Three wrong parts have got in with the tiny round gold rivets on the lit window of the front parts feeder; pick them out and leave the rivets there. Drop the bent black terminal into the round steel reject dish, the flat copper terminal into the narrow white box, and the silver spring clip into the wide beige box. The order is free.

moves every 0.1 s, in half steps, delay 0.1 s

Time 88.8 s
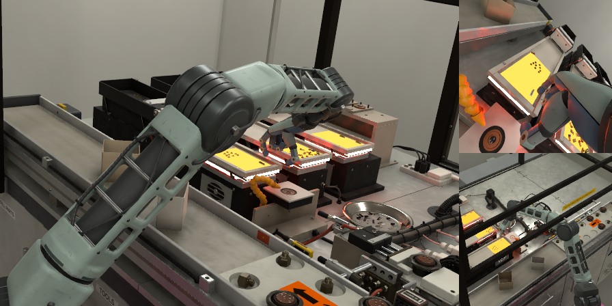C519 R542618586501600499428501569038t513505595i513574596m505537562r492534555l482532550e498564488

R505500495
R503502495
R501500496502500500500
hold
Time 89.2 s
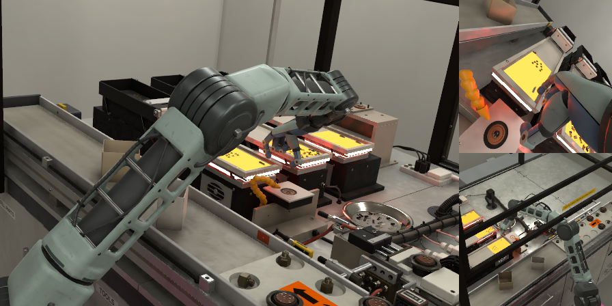C519 R543619585500600499428501569038t513505595i513574596m505537562r492534555l482532550e499564488

hold
hold
R498500499500500502500
R498506499503500503500
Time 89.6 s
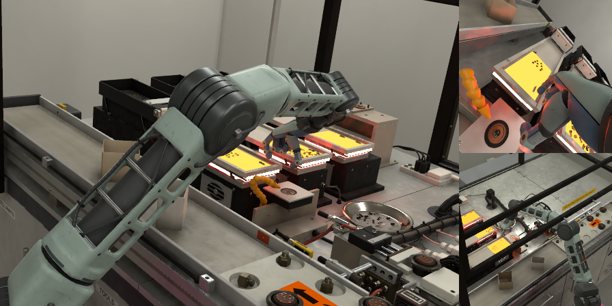C519 R543619585500600500428500569038t513505595i513574596m505537562r492534555l482532550e499564487

R498508499505500505500
R498508499506500507500
R498508499505500505500
R498508499505500505500
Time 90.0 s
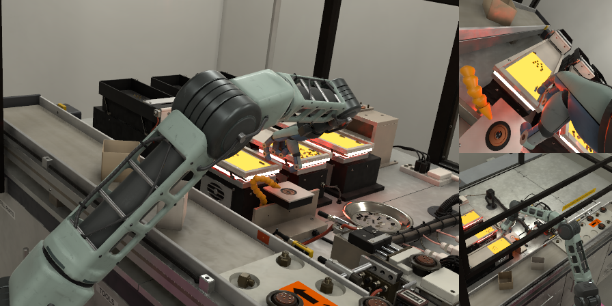C519 R543622585496600504428494569038t513505595i513574596m505537562r492534555l482532550e501565486

R498508499
R500508498502500501500
R498504499
R498502499
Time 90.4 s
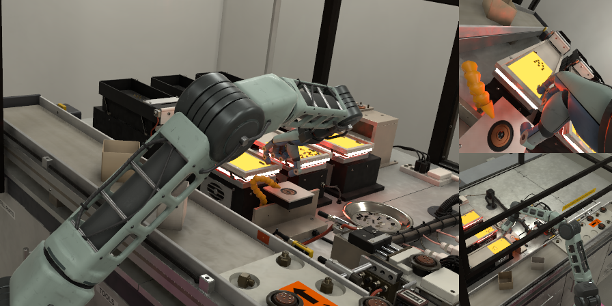C519 R543624585494600506428491569038t513505595i513574596m505537562r492534555l482532550e502566485

R496502501
R498502500
R498502500
R498498499
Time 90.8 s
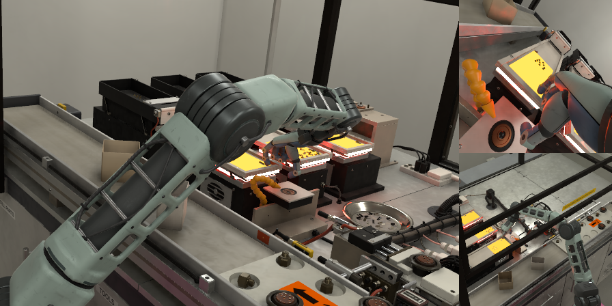C519 R543624585494600506428491569038t513505595i513574596m505537562r492534555l482532550e502566485

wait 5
R497498503
R495498505i500499501
R491498506
R491498506
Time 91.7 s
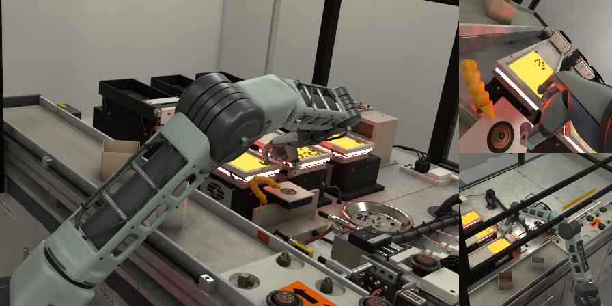C519 R542624585494600506428491569038t513505595i513573596m505537562r492534555l482532550e502566485

R489498507
R489498507i500501500
R488498509
R488498509
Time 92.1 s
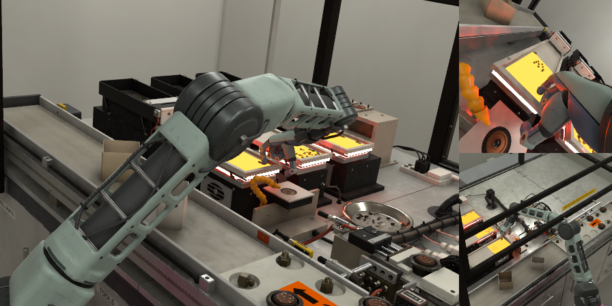C519 R540624587494600506428491569037t513505595i513573596m505537562r492534555l482532550e501566486

R488498509i500501500
R490498509
R489498507
R491498504
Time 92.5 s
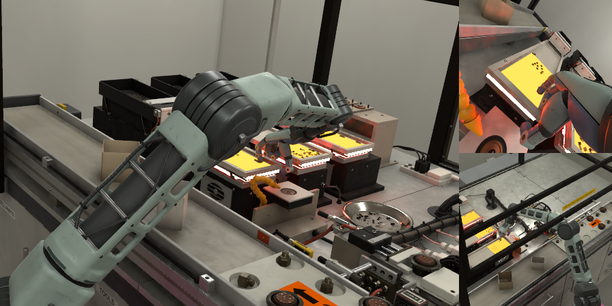C519 R538624589494600506428491569038t513505595i513574596m505537562r492534555l482532550e501565487

R493498504
hold
R498492500
R500486498
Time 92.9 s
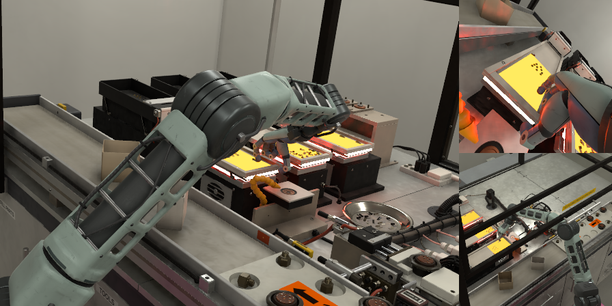C519 R537624590494600506428491569038t513505595i513574596m505537562r492534555l482532550e500565487

R498478499497500497500
R498474500494500493500
R496480501495500495500
hold
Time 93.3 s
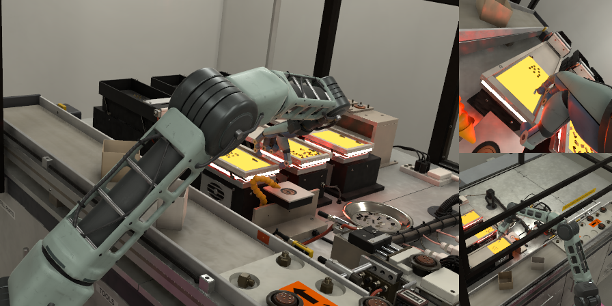C519 R537620590497600504428495569038t513505595i513574596m505537562r492534555l482532550e499564489

hold
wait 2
R495496503t500503497i500496495
R491494506t501512496i501488495
R488492509498502499500t501512496i501488496
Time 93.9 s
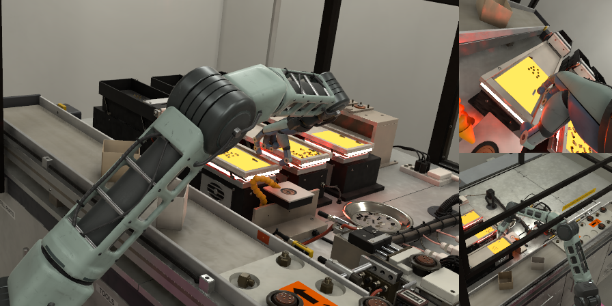C519 R537619590497600503428496569034t513507593i513571593m505537562r492534555l482532550e498564489

R486494512498504499500t500507499i500498500
R485496514t500503499i500498499m500500499r500500499l500501499
R485496514500502498500t500500499i500496500m501500500r500500501
R483498514498504499500t501501500m501500500r500500501
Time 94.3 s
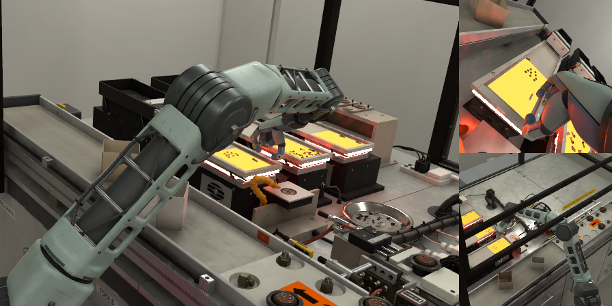C519 R534619593498600502429497570021t513517591i514563591m505537562r492534555l482533550e497564491

R483500514498504499500t500502500m500500501
R485502514t500500501i500499500l500500501
R486502512500502498500t500502499i500497499m500500499r500500499l500500499
R488504509498504499500t500502500i500501500m500500499r499500500l500499500
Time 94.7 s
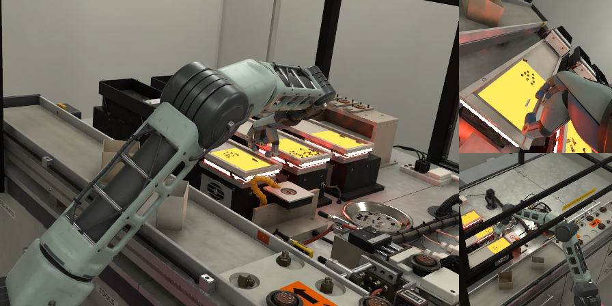C519 R531619596499600501430499572018t514518591i514559592m505537563r492534556l482533550e495563492

R489504507i500501500
R493504504m500500501l500500501
R496500501
hold
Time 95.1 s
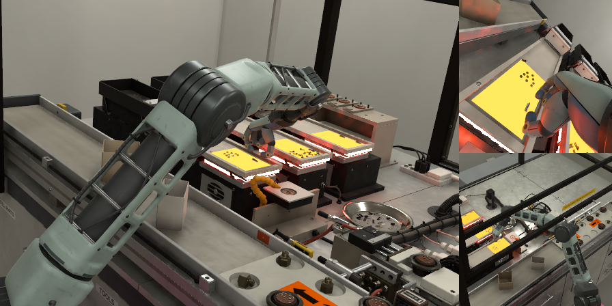C519 R530621597499600500432500573016t514520591i514559591m505537562r491534556l482533550e495563493

hold
R498508500
R496516501
R496518501
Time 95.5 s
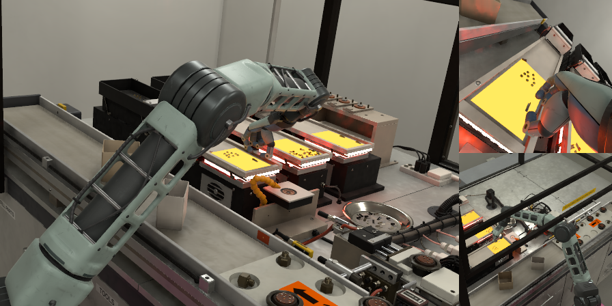C519 R530623598499600500432500573015t514520591i514559591m505537563r491534556l482533550e495563493

R498514500
R500508500
R498504499
hold
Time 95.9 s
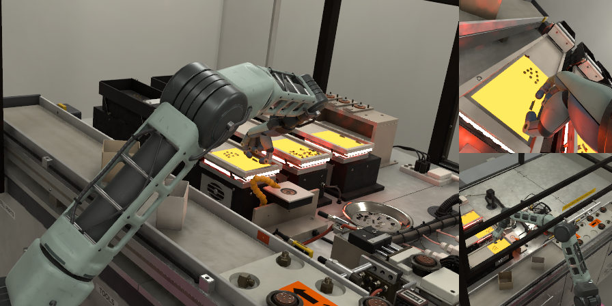C519 R530625598499600500432500573015t513520591i514559591m505537563r491534556l482533550e495564493

hold
Rt501499500
Ri500500501
Rt501504500i500497501
Ri500496501
Ri500495500
Rt500503500i500495500
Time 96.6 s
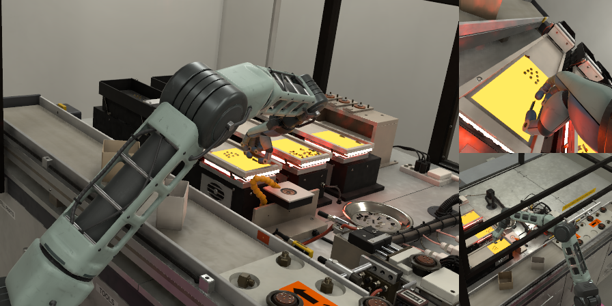C519 R530625598499600500432500573011t515523591i514556591m505537563r491534556l482533550e495564493

Ri501496500
Rt500502500i500496501
Rt500502500i500496501
Rt500501500
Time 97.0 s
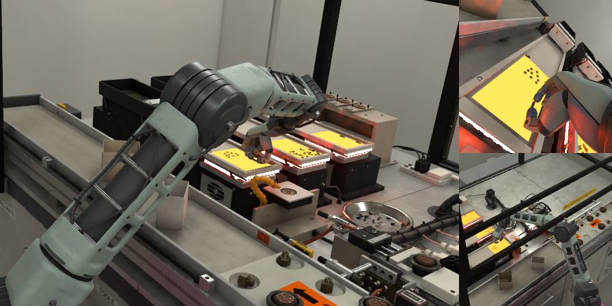C519 R530625598499600500432500573006t515525590i515551591m506537563r491534556l482533550e495564493

Rt500501499i500499499m500500499r501500499l500500499
R500502498t500503498i500498498m500500497r501500497l501500498
hold
Rt501504499i501496499m500500497r500500497l501500498
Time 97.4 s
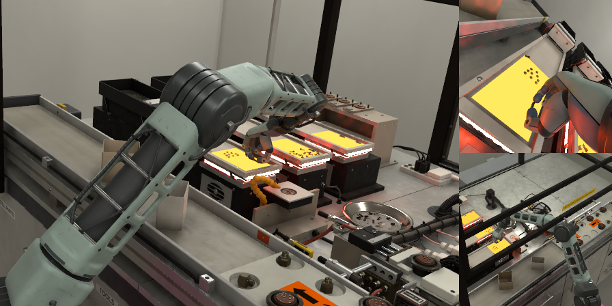C519 R530625598499600500432500573005t514526590i515550591m506537561r492534554l482533549e495564493

Rm500500497l500500498
Rr500500498l500500498
Rm500500497r500500498l500500498
hold
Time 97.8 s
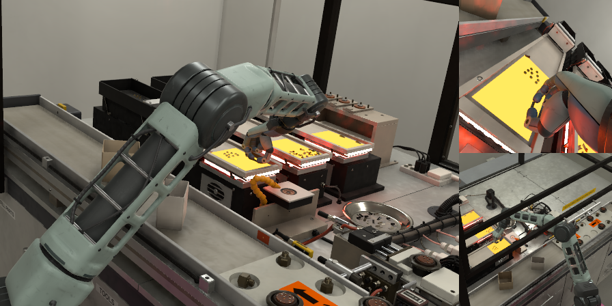C519 R530625598499600500432500573005t515526590i516550591m506537556r492534551l482533546e495564493

R498498499
R498496499m500500499r499501499l500501499
R498492500
R496486499
R483470496503498497500
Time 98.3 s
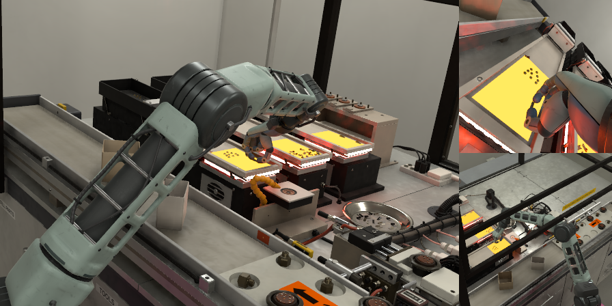C519 R530624598499600500432500573005t515525591i516550591m506537555r491534550l482534545e495563493

R465454492507496494500
R448452490514494490500
R441462487521492487500
R433470485525486484500
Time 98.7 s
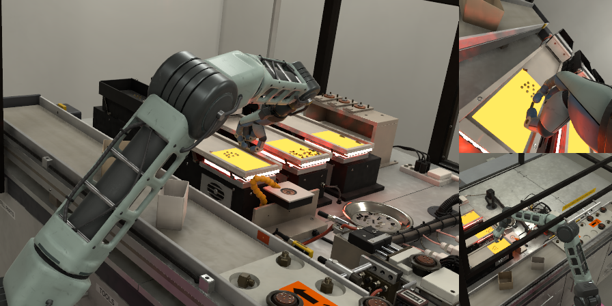C519 R522616596505600507429498570005t515525591i516550591m506537555r491534550l482534545e486555486

R428476484526482481500
R426482485526482481500
R424486484527482483500
R420490483527480483500
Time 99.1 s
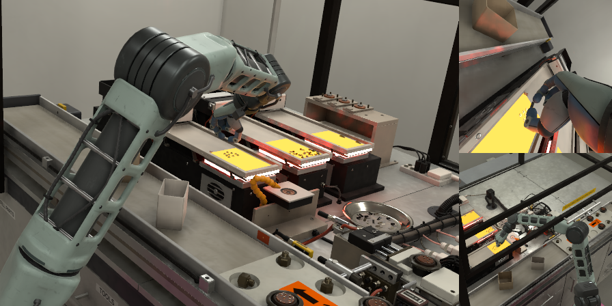C519 R507611594516595528420495560005t515525591i516550591m506537555r491534550l482534545e474546475

R417492481525478484500
R407494481518476488500
R396494480506474492500
R390498481501472494500
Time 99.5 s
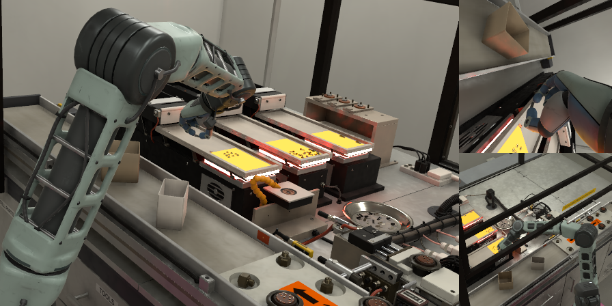C519 R488610591519587545411496545005t515525591i516550591m506537555r491534550l482534545e461540468

R392504481499472496500
R392510481499474496500
R401514481498476499500
R416520485498482500500
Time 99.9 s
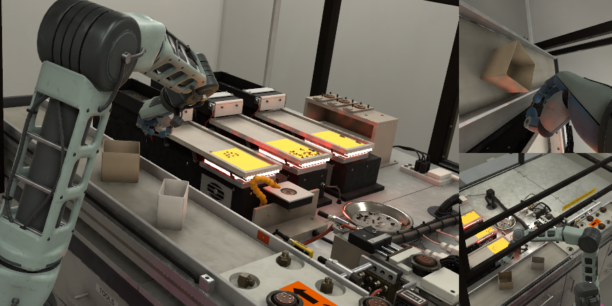C519 R467611587514587548404499528005t515525591i516550591m506537555r491534550l482534545e452538467

R434524489500490502500
R455524492499494502500
R476520494497496503500
R491512496
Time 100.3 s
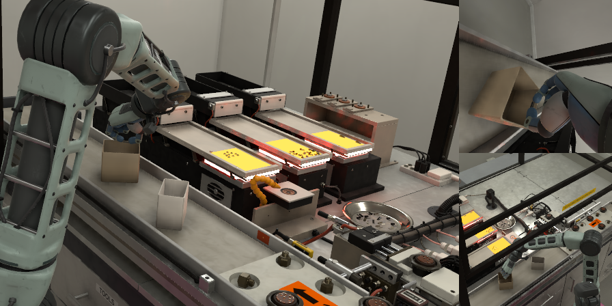C519 R452617585508587548402499519005t515525591i516550591m506537555r491534550l482534545e448537467

hold
hold
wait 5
Rt500502499i500498499
Rt500499500i500499500
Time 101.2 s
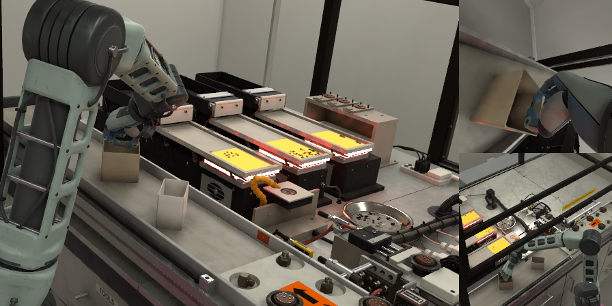C519 R451618585507588547402498518005t515525591i516550591m506537555r491534550l482534545e449537467

Rt500498500i500502500
Rt500497500i500503500
Rt500497500i500506500m500500502r500500501l500500501
Rt500499500i499505500m500500504r500500502l500499502
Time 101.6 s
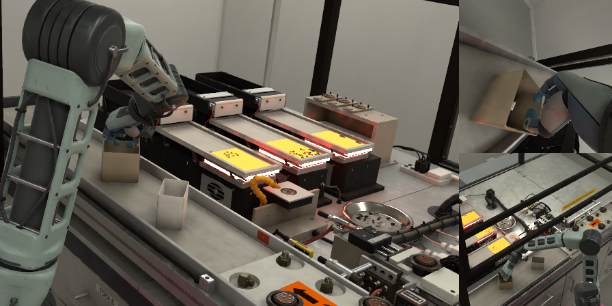C519 R451618585507588547402498518009t515523591i516552591m506537555r491534550l482534545e449537467

Rm500500505l501498503
Rm500500504r500500502
Rm500500503l501499502
Rr500500502
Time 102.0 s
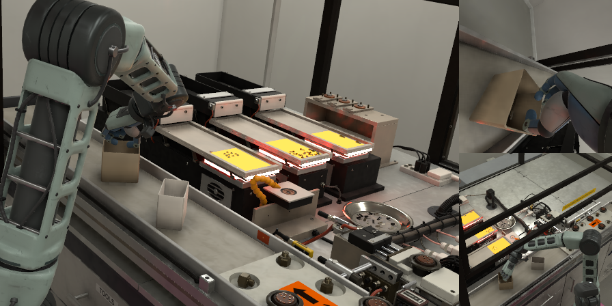C519 R451618585507588547402498518011t515522591i515556591m506537562r491534553l482532548e449537467

Rl500500501
Rr500500502
Rr500500502l500500501
R500492500
R502480500502500500500l500501501
R513466503502504500500
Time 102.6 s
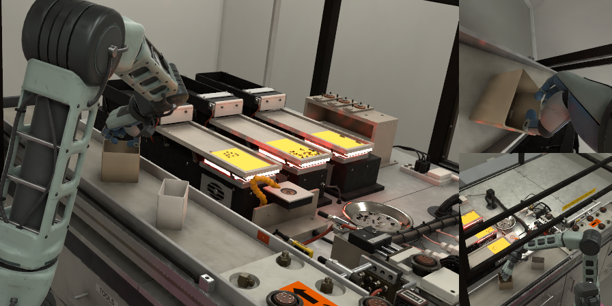C519 R452616585507588548402498518011t515522591i515556591m506537562r492534555l482532550e448537467

R529454509502508500500
R550452519502514501500
R572456526501522504500
R588466532501528506500
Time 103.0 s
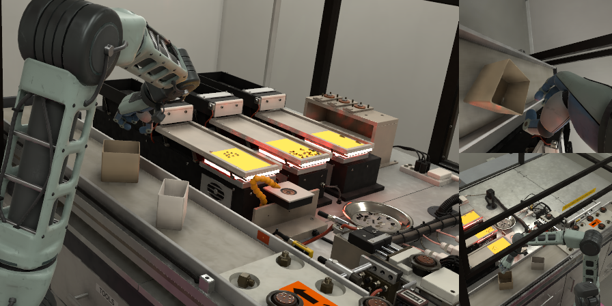C519 R463607589511587548404497529011t515522591i515556591m506537562r492534555l482533550e450538467

R595480535502530508500
R597492534504530507500
R597500534504532507500
R588506532498530509500
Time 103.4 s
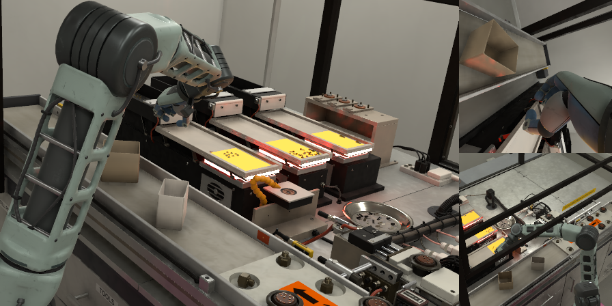C519 R484605596517587546414490550011t515522591i515556591m506537562r492534555l482533550e463541470

R577512529488524511500
R563516524482518511500
R546520520480512509500
R532522513483506508500
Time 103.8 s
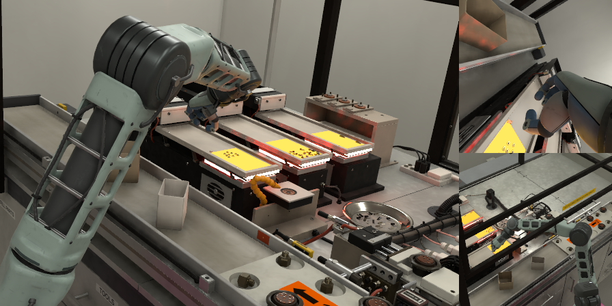C519 R499609602515593532423491563011t515522591i515556591m506537562r492534555l482533550e474546478

R518524508491502504500
R507516502496502501500
R500506500
hold
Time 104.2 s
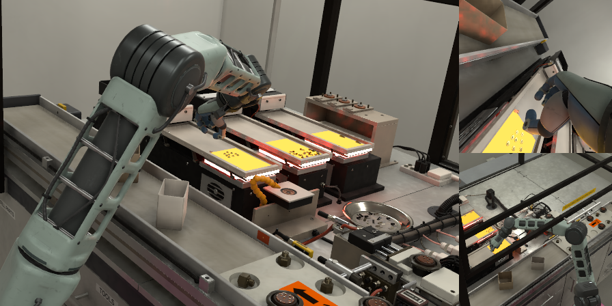C519 R501613603513595528424492564011t515522591i515556591m506537562r492534555l482533550e477549481

hold
hold
R501508504491500504500
R504518509482500509500
R505526513476500512500
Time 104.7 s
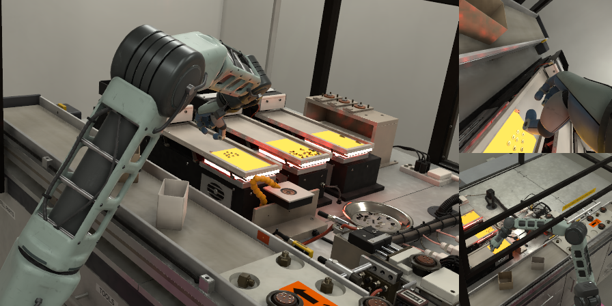C519 R502615603511597523424493565011t515522591i515556591m506537562r492534555l482533550e479551484

R505526513474500512500
R503528512472500513500
R502528508474500512500
R501524504
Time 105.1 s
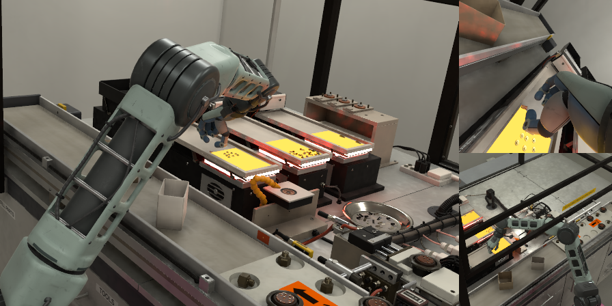C519 R503621605502600504424499565011t515522591i515556591m506537562r492534555l482533550e485557495

R500516502496500501500
R498508499
R498504499
hold
